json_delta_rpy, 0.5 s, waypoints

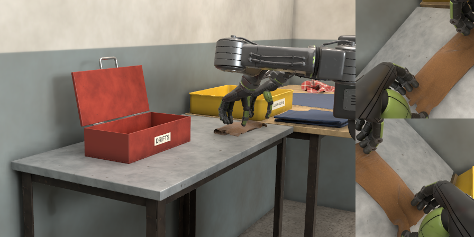R 468 -185 48, -1 1 -100, 97 23 0, 47, tips 15 16 124, 21 78 125, 4 78 125, -12 78 122, -27 80 110. L 475 -6 48, -1 1 -100, -97 26 1, 47, tips 15 -16 124, 21 -78 125, 4 -77 125, -12 -77 122, -28 -79 109. Base. Camera -322 1653 383, 52 -83 -18, -85 -53 1

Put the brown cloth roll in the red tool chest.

{"right": {"position": {"x": 27.7, "y": -12.3, "z": -7.8}, "rotation": {"roll": -0.1, "pitch": 0.1, "yaw": -4.8}, "grip": 0.48, "thumb": {"thumb_x": -0.1, "thumb_y": 0.2, "thumb_z": 0.0}, "index": {"index_x": 0.0, "index_y": -0.5, "index_z": 0.0}, "middle": {"middle_x": -0.1, "middle_y": 0.7, "middle_z": -0.1}, "ring": {"ring_x": 0.0, "ring_y": 0.3, "ring_z": 0.0}, "little": {"little_x": 0.1, "little_y": 0.0, "little_z": 0.0}}, "left": {"position": {"x": 35.5, "y": 8.4, "z": -7.0}, "rotation": {"roll": -0.4, "pitch": -0.1, "yaw": -0.5}, "grip": 0.48, "thumb": {"thumb_x": 0.1, "thumb_y": 0.0, "thumb_z": 0.1}, "index": {"index_x": 0.2, "index_y": -0.4, "index_z": 0.4}, "middle": {"middle_x": 0.2, "middle_y": -0.2, "middle_z": -0.4}, "ring": {"ring_x": 0.0, "ring_y": -0.2, "ring_z": 0.0}, "little": {"little_x": 0.1, "little_y": -0.2, "little_z": -0.1}}}
